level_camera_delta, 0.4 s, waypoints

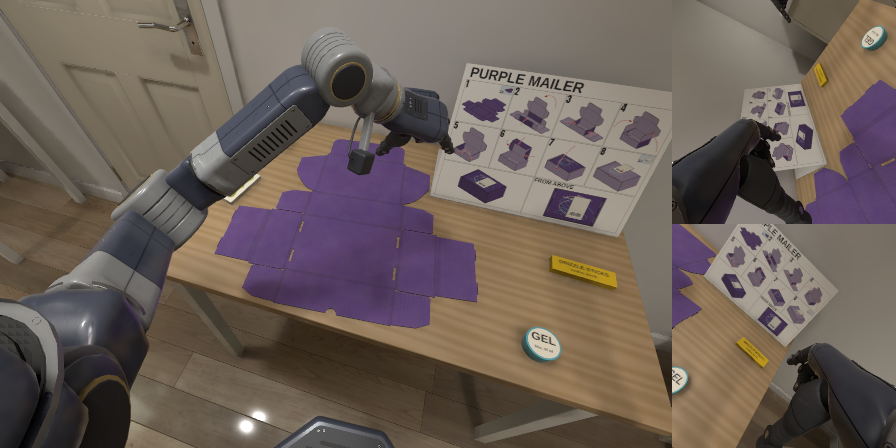R 521 390 173, 0 100 0, 21 0 98, 72, tips 15 -12 123, 15 106 124, 6 44 74, -10 40 67, -21 39 60. L 136 366 447, 11 88 46, -99 9 8, 72, tips 15 12 123, 15 -106 124, 6 -44 74, -10 -40 66, -21 -39 60. Base. Head 12 52. Camera 1386, 0 79 62, 100 0 0

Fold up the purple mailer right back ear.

R500500500500500500499t500500500i500500500m500500500r500500500l500500500 L380614473457498513499t500500500i500500500m500500500r500500500l500500500 B500500500
